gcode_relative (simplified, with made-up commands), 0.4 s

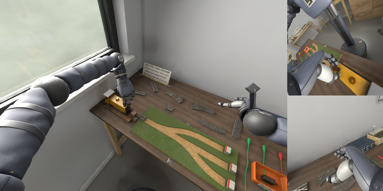R 497 -399 189, 74 20 -64, 26 -97 0, 76, tips 15 1 125, 21 92 125, 4 93 126, -12 93 121, -27 94 107. L 560 103 118, 0 0 -100, 91 42 0, 22, tips 15 -28 124, 23 -66 125, 7 -65 126, -10 -40 64, -22 -40 58. Base. Camera 131 0 610, 70 0 -72, 0 -100 0

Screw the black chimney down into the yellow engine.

T1 G91 G1 X0.0 Y0.0 Z0.0 A0.0 B0.0 C0.0 S76.5
T2 G91 G1 X0.1 Y0.5 Z0.0 A0.0 B0.0 C3.0 S22.7
T2 M100 (ring) 0.0 0.0 1.5
T2 M100 (little) 0.9 1.2 1.7
